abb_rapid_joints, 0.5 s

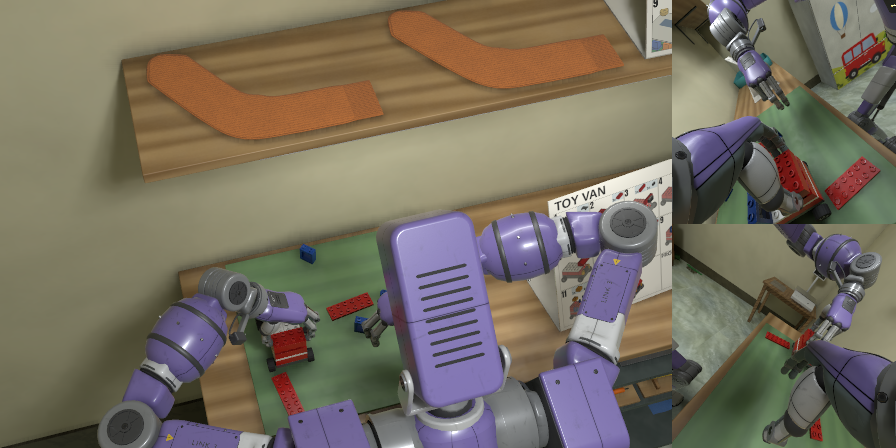R joints 140 46 -115 129 98 -37 -9, 379 -28 893, 0 0 -100, 8 100 0, 75, tips 15 2 124, 24 91 125, 6 92 125, -10 40 66. L joints 104 66 -72 115 110 -68 -47, 430 175 896, 0 1 -100, -1 100 1, 59, tips 15 -9 124, 24 -83 125, 7 -83 125, -11 -43 56. Torso joints 346. Base. Camera -371 313 2361, 57 -16 -81, -28 -96 0
T_ROB_R: MoveAbsJ [140.1,46.1,-114.9,128.8,98.4,-36.7,-9.3], vmax, fine, tool0;
T_ROB_R: g_MoveTo 74.7;
T_ROB_R: Set_thumb [14.8,1.6,124.2];
T_ROB_R: Set_index [23.6,90.9,125.1];
T_ROB_R: Set_middle [6.3,91.8,125.0];
T_ROB_R: Set_ring [-9.8,40.1,65.9];
T_ROB_L: MoveAbsJ [104.5,66.4,-72.0,114.7,109.9,-68.0,-46.8], vmax, fine, tool0;
T_ROB_L: g_MoveTo 58.8;
T_ROB_L: Set_thumb [15.3,-9.1,124.5];
T_ROB_L: Set_index [23.9,-82.8,125.2];
T_ROB_L: Set_middle [6.7,-83.0,125.3];
T_ROB_L: Set_ring [-10.7,-42.9,55.8];
Set_torso [346.0];
Set_base [0.0,0.0,0.0];

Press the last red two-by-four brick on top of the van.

T_ROB_R: g_MoveTo 74.9;
T_ROB_R: Set_thumb [14.8,1.6,124.3];
T_ROB_R: Set_middle [6.3,92.1,124.8];
T_ROB_R: Set_ring [-9.8,40.3,65.2];
T_ROB_L: MoveAbsJ [104.0,66.4,-72.3,115.1,108.7,-67.4,-46.5], vmax, fine, tool0;
T_ROB_L: g_MoveTo 44.0;
T_ROB_L: Set_thumb [16.2,-24.7,123.5];
T_ROB_L: Set_index [22.7,-75.5,125.4];
T_ROB_L: Set_middle [6.5,-75.6,124.3];
T_ROB_L: Set_ring [-10.7,-42.9,55.7];
